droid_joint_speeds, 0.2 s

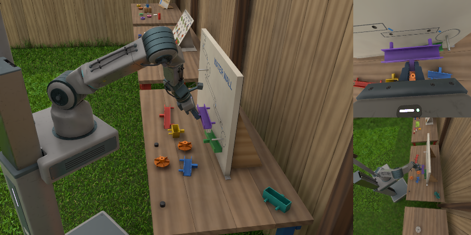R joints 60 57 54 121 60 -42 118, 573 -170 215, 49 -21 -85, -59 -79 -14, 13. Torso joints 607. Base. Camera -401 -986 967, 61 60 -52, 71 -71 2

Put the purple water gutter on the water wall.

[-0.01, 0.00, 0.00, -0.09, 0.09, 0.04, -0.11, 1.00, 0.001, 0.000, 0.000, 0.00]
